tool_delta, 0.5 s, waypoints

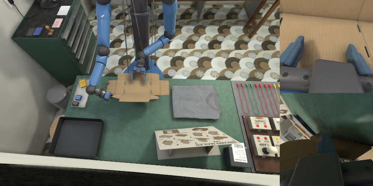R -220 1036 463, 84 53 -11, -41 76 50, 0. L -80 1067 632, -16 44 -88, -98 0 18, 94. Base. Camera 1088, -5 90 44, 100 6 0

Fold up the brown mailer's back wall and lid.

R511507498499502487500 L502491497502485499460 B500500500
